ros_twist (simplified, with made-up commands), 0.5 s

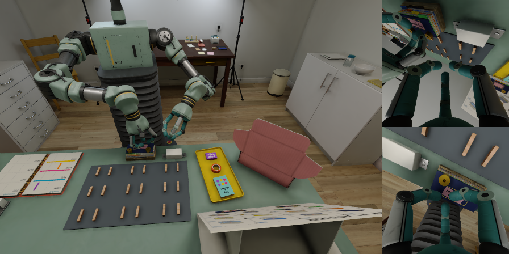R 522 48 61, 3 14 -99, -26 -95 -14, 18, tips 0 -17 133, 15 9 133, -15 8 132. L 560 160 120, 52 -60 -60, -7 67 -74, 18, tips 0 17 146, 15 -9 146, -15 -9 147. Base. Camera 1114 117 627, -75 18 -64, 23 97 1

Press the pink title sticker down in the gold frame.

right_twist: {linear: {x: 0.000, y: 0.000, z: 0.000}, angular: {x: 0.00, y: 0.00, z: 0.01}}
right_gripper: {position: 0.000}
right_thumb: {thumb_x: 0.000, thumb_y: 0.000, thumb_z: 0.000}
right_index: {index_x: -0.027, index_y: -0.017, index_z: -0.020}
right_middle: {middle_x: 0.029, middle_y: -0.016, middle_z: -0.019}
left_twist: {linear: {x: 0.000, y: 0.000, z: 0.000}, angular: {x: 0.00, y: 0.00, z: 0.00}}
left_gripper: {position: 0.018}
left_thumb: {thumb_x: 0.000, thumb_y: 0.000, thumb_z: 0.000}
left_index: {index_x: 0.000, index_y: 0.000, index_z: 0.000}
left_middle: {middle_x: 0.000, middle_y: 0.000, middle_z: 0.000}
cmd_vel: {linear: {x: 0.000, y: 0.000}, angular: {z: 0.000}}
